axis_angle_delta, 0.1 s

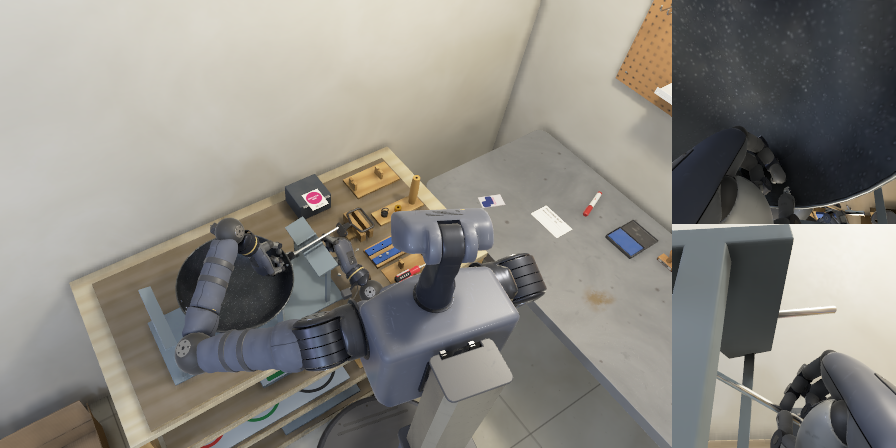R 537 87 108, 72 63 -31, 55 -24 80, 0, tips 18 40 105, 19 54 108, 7 45 63, -11 43 56, -22 42 51. L 482 206 181, 29 -84 -46, 56 -24 79, 4, tips 18 -33 107, 18 -60 108, 7 -43 74, -10 -40 66, -22 -39 59. Base. Camera -417 386 1478, 58 -22 -78, -33 -94 2

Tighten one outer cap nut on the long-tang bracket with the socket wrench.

right position: 0.0 0.2 0.2; rotation: 0.12 -0.79 -0.61 0.7; thumb: 0.4 2.7 -2.3; index: 0.7 -2.9 -2.7; ring: 0.1 -0.1 0.0; little: 0.0 0.0 0.0
left position: 0.1 -0.1 -0.1; rotation: -0.08 0.52 0.85 0.3; gripper: 0.4; thumb: 0.0 0.0 0.0; index: 0.0 0.1 0.0; middle: 0.0 0.0 0.0; ring: 0.0 0.0 0.0; little: 0.0 0.0 0.0
base: 0.0 0.0 0.0
